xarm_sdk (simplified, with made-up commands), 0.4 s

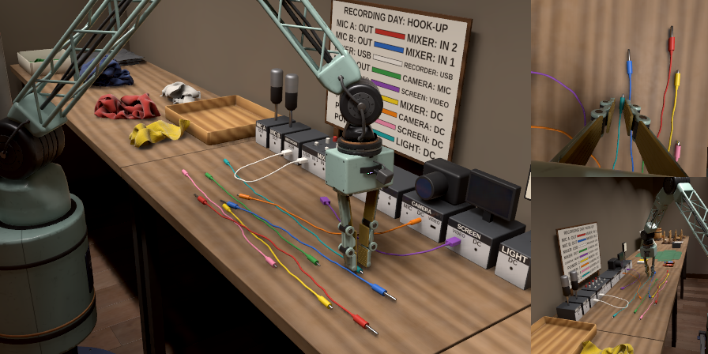R 680 -456 30, 1 -10 -99, -99 -10 0, 23. Base. Camera 106 -1404 686, 33 86 -40, 94 -35 1
arm.set_servo_cartesian([680.3, -456.3, 30.0, 179.9, -5.8, -84.0])
arm.set_gripper_position(110)
base.move(0.0, 0.0, 0.0)

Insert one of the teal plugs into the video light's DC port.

arm.set_servo_cartesian([689.1, -455.1, 28.2, 179.9, -5.8, -84.0])
